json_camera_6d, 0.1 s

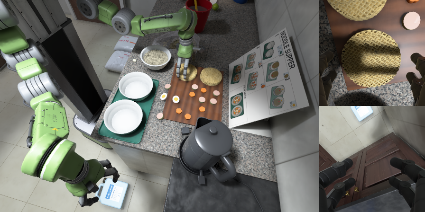R -185 254 514, 11 61 79, 68 -62 38, 59, tips 18 -38 147, 18 37 147, -18 37 147, -18 -37 147. L 146 -211 865, 15 57 81, -43 77 -47, 124, tips 18 70 147, 18 -70 147, -18 -70 147, -18 70 147. Base. Camera 1488, 1 -52 -86
{"right": {"position": [-0.185, 0.254, 0.514], "rotation": [-0.722, -0.492, 0.486, 0.682, -0.623, 0.384], "gripper": 0.059, "thumb": [0.018, -0.038, 0.147], "index": [0.018, 0.037, 0.147], "middle": [-0.018, 0.037, 0.147], "ring": [-0.018, -0.037, 0.147]}, "left": {"position": [0.146, -0.211, 0.865], "rotation": [0.892, 0.277, -0.359, -0.429, 0.771, -0.471], "gripper": 0.124, "thumb": [0.018, 0.070, 0.147], "index": [0.018, -0.070, 0.147], "middle": [-0.018, -0.070, 0.147], "ring": [-0.018, 0.070, 0.147]}, "base": [0.000, 0.000, 0.000]}

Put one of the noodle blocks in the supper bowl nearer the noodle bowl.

{"right": {"position": [-0.185, 0.254, 0.514], "rotation": [-0.722, -0.491, 0.487, 0.682, -0.623, 0.383], "gripper": 0.060, "thumb": [0.018, -0.038, 0.147], "index": [0.018, 0.038, 0.147], "middle": [-0.018, 0.038, 0.147], "ring": [-0.018, -0.038, 0.147]}, "left": {"position": [0.149, -0.202, 0.878], "rotation": [0.891, 0.277, -0.359, -0.429, 0.771, -0.471], "gripper": 0.106, "thumb": [0.018, 0.058, 0.147], "index": [0.018, -0.059, 0.147], "middle": [-0.018, -0.059, 0.147], "ring": [-0.018, 0.059, 0.147]}, "base": [0.000, 0.000, 0.000]}
